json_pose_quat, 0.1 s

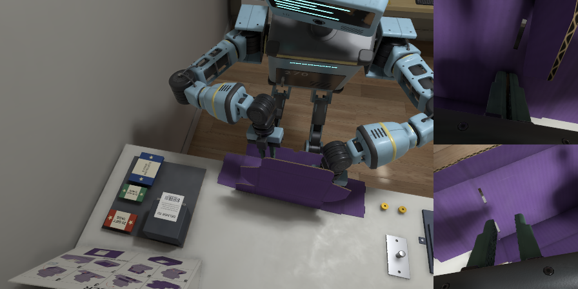R 494 -104 926, 16 19 -97, 12 97 21, 24. L 548 97 836, 10 0 -99, 0 100 0, 2. Base. Camera 1036 -83 1812, -52 -20 -83, -24 97 -7
{"right": {"position": [0.494, -0.104, 0.926], "rotation": [0.076, 0.068, 0.990, 0.102], "gripper": 0.024}, "left": {"position": [0.548, 0.097, 0.836], "rotation": [0.052, -0.002, 0.999, 0.001], "gripper": 0.002}, "base": [0.000, 0.000, 0.000]}

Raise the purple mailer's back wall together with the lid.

{"right": {"position": [0.473, -0.153, 0.930], "rotation": [0.084, 0.105, 0.977, 0.162], "gripper": 0.000}, "left": {"position": [0.549, 0.098, 0.824], "rotation": [0.041, -0.002, 0.999, 0.004], "gripper": 0.000}}
